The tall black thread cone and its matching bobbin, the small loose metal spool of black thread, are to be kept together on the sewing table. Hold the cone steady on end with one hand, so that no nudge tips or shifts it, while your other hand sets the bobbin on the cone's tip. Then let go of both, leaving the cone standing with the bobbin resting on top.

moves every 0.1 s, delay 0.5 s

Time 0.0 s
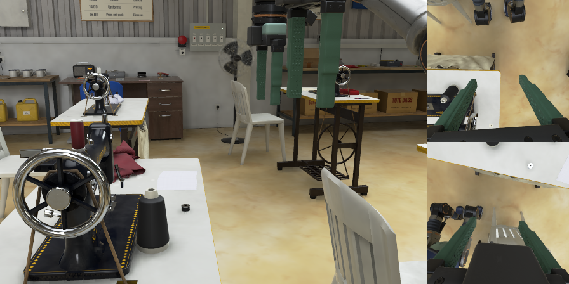C513 R527525456500600500480500598080e585463498 L529514374500600500518500402080e562471313

hold
R500502500 L500502500
R500507500e500507500 L500507500e500507500
R500513500e500514500 L500513500e500514500
R500519500e500519500 L500519500e500519500
R500523500e500521500 L500523500e500521499
R500526500e499523501 L500526500e499524499
R500524500e500522501 L500524500e499523499
R500520500e500520500 L500521500e500520500
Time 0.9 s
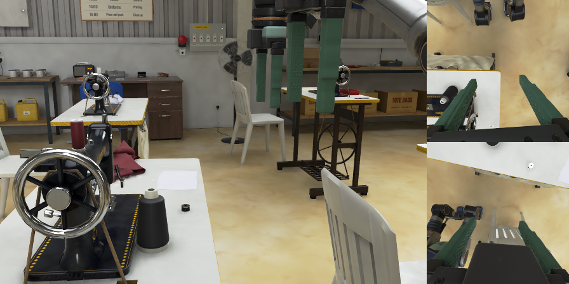C513 R527527456500600500480500598080e584464498 L529516374500600500518500402080e562472313

R500519500e500520500 L500519500e500519500
R500519500e500519500 L500518500e500519500
R500518500e500518500 L500517500e500518500
R500518500e500518500 L500519500e500518500
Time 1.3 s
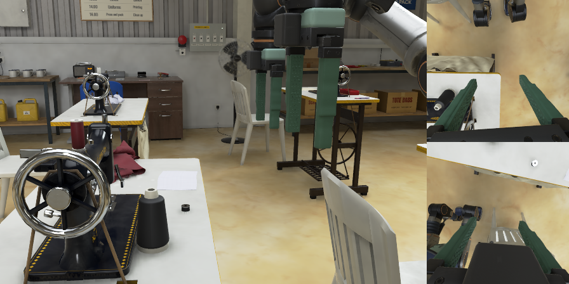C513 R527538456500600500480500598080e584473498 L529527374500600500518500402080e562482312

R500517500e500518500 L500518500e500518500
R500518500e500519500 L500518500e500518500
R500518500e500519500 L500518500e500518500
R500519500e500518499 L500518500e500519500
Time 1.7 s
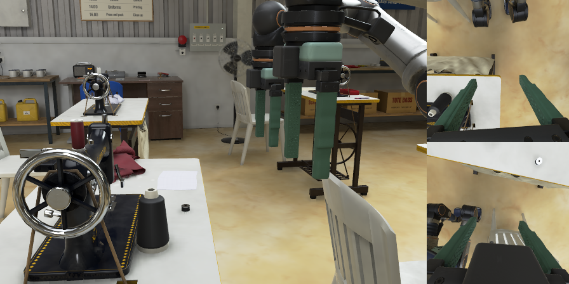C513 R527545456500600500480500598080e584482498 L529534374500600500518500402080e562490312

R500519500e500519499 L500518500e500519500
R500518500e500520500 L500519500e500519500
R500515500e500518499 L500516500e501517501
R500510500e501514499 L500510500e501513502
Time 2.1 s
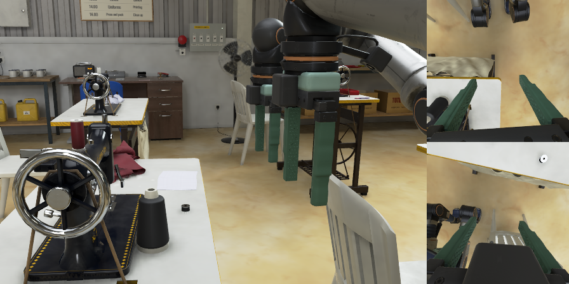C513 R527554456500600500480500598080e584490498 L529543374500600500518500402080e562498312

R500504500
hold
hold
hold
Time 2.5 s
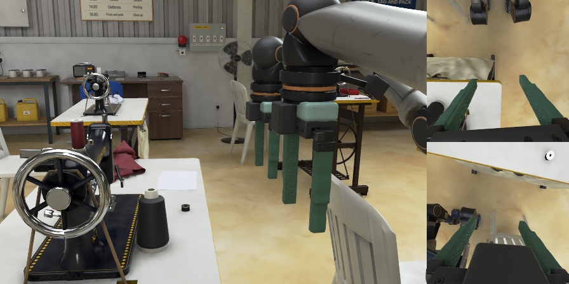C513 R527561456500600500480500598080e584498498 L529550374500600500518500402080e562507312

hold
R494503504500501502465 L498501502502498499500
R487506508500502505500 L496501505504495499500
R479510513500504508500 L494501509506492498500
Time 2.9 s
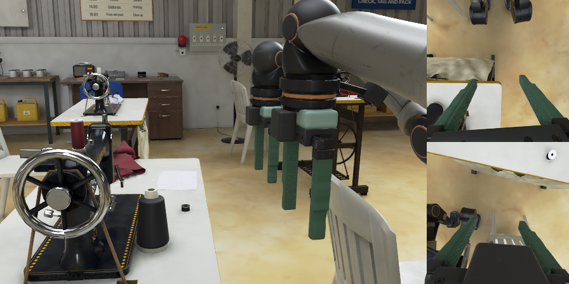C513 R527564456500600500480500598080e585502498 L529553374500600500518500402080e562510313

R472512517499506510500 L492500512509490497500
R466515521499507513500 L489501514511488497500
R461516523499507515500 L488501515512487496500
R460516524500507515500 L489501516512487496500
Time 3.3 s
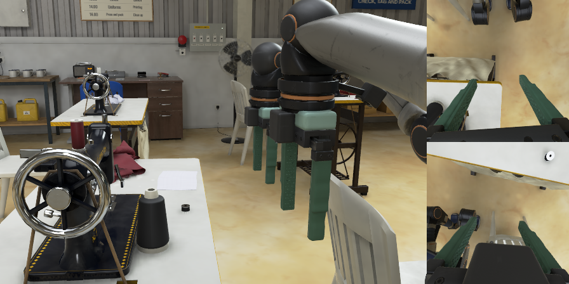C513 R525565457498600500481500598075e585502498 L528553375501600502521502402080e562510313

R461516525500507515500 L488502516512486496500
R464515523500507514500 L488502515511486496500
R468513520500506513500 L488502515511487497500
R473510517500505511500 L488502516512487497500
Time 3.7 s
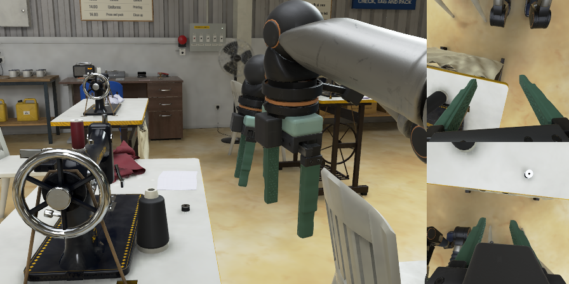C513 R513570464481598499490499599045e585507501 L524553380504599516536514408080e561513313

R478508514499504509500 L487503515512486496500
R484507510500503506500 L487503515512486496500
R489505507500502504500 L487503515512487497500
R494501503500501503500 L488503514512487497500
